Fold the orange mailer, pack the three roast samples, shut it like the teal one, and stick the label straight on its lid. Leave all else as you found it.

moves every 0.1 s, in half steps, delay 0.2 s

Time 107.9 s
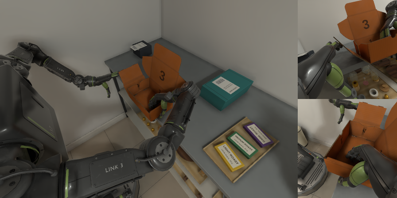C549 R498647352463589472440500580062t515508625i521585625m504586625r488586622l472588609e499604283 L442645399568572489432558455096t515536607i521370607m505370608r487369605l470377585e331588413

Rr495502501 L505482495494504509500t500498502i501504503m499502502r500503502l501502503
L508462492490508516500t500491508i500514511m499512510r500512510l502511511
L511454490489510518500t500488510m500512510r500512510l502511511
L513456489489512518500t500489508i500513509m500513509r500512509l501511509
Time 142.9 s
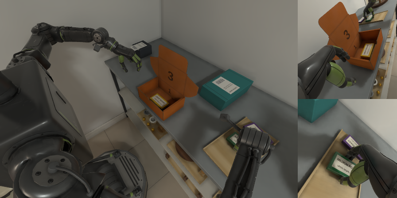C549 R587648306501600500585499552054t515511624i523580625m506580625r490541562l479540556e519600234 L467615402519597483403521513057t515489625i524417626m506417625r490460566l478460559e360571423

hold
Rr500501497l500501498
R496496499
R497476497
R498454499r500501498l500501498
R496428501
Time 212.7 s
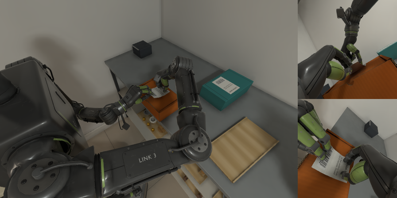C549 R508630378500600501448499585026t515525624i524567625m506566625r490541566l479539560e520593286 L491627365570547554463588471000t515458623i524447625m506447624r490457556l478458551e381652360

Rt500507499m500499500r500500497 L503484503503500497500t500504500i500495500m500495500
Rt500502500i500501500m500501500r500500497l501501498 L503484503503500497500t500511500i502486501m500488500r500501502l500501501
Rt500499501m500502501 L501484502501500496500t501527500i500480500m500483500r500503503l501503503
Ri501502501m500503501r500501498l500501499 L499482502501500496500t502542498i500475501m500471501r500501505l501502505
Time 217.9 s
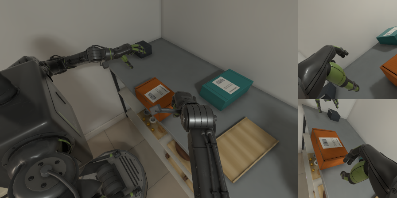C549 R518615330489597523514479597026t515526624i523567626m506567625r490540566l479539559e518588222 L475609415559577525429564470094t515508624i524399626m507399625r490460566l479461559e357611412

hold
R499498498
hold
R499494496t500491500i500510499m500510500
R503488488t500479500i500522499m500521500
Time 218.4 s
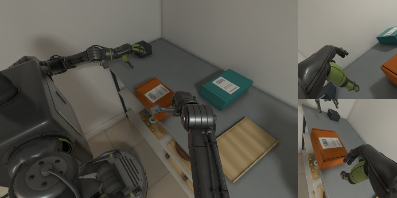C549 R518616331489597523514479597026t515526624i523567626m506567625r490540566l479539559e518588223 L475609416559577525429564470094t515508624i524399626m507399625r490460566l479461559e357611412

R505480481t500478500i500522500m500522500
R506478479m500514500
R506478479
R508478479
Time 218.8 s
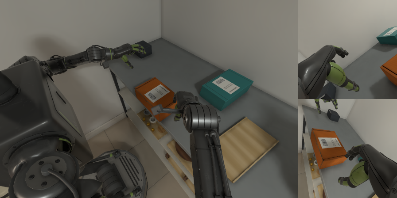C549 R519613328489597523514479597067t515506624i523588625m506588625r490540566l479539559e517586221 L475609416559577525429564470094t515508624i524399626m507399625r490460566l479461559e357611412

R507478481
R505478481
R505482483
R501490490
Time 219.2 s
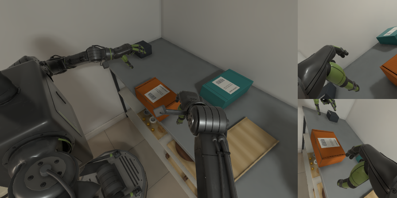C549 R521609324489597523514479597073t515502624i523591626m506591625r490540566l479539559e515584217 L475609416559577525429564470094t515508624i524399626m507399625r490460566l479461559e357611412

hold
hold
R500498500
hold
hold
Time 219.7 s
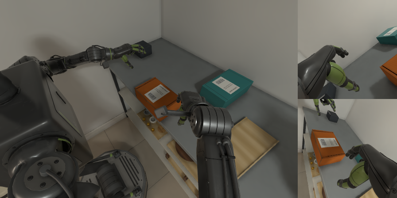C549 R522607322489597522514479597073t515502624i523591626m506591625r490540566l479539559e514583216 L475609416559577525429564470094t515508624i524399626m507399625r490460566l479461559e357611412

hold
hold
hold
hold
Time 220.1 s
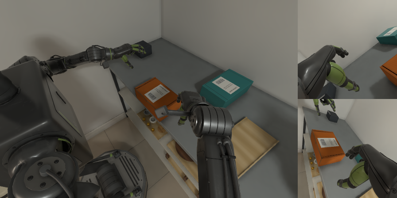C549 R522607322489597522514479597073t515502624i523591626m506591625r490540566l479539559e514583216 L475609416559577525429564470094t515508624i524399626m507399625r490460566l479461559e357611412

hold
hold
hold
hold
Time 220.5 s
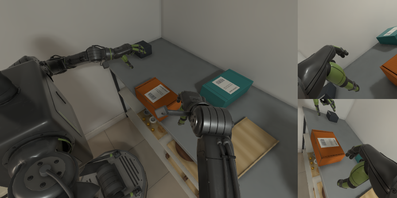C549 R522607322489597522514479597073t515502624i523591626m506591625r490540566l479539559e514583216 L475609416559577525429564470094t515508624i524399626m507399625r490460566l479461559e357611412

done
